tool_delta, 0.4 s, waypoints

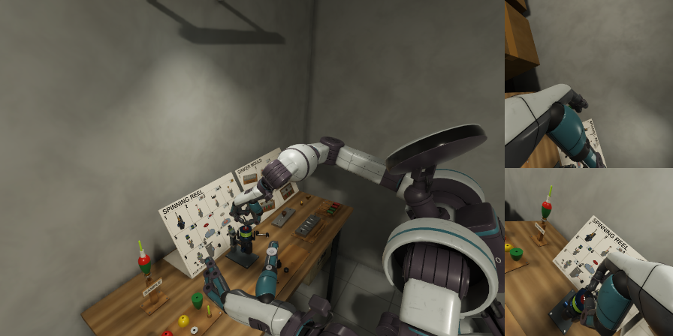R -41 625 856, 0 100 1, -94 0 33, 7, tips 24 37 133, 27 75 135, 9 55 85. L -33 408 436, -14 -12 98, 97 -24 11, 119, tips 21 14 152, 30 -130 154, 6 -130 154. Base. Camera 817, -1 41 91, 100 3 0

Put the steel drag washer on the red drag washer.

R494505510500500500496t500503499i500498499m500500500 L500500500t500500500i500500500m500500500 B500500500
